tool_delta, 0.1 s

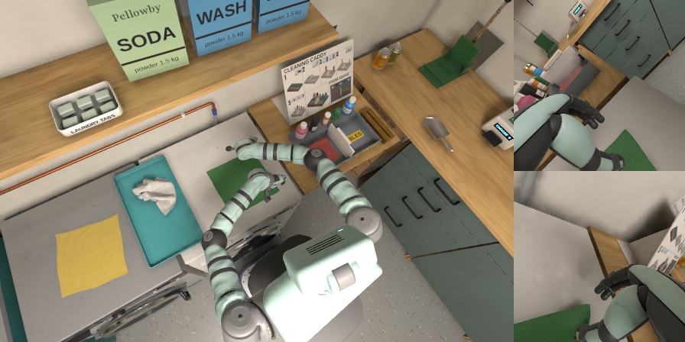R 21 1185 614, 0 100 0, 38 0 93, 49, tips 13 9 104, 18 70 105, 3 71 105. L 141 1186 428, 0 100 0, -86 0 -52, 49, tips 13 -9 105, 18 -70 106, 4 -70 105. Base. Camera 1234, 4 92 39, 100 -4 0

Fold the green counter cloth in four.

R499502488500500497501t500499500i500500500m500500500 L497502488500500496501t500501500i500500500m500500500 B500500500
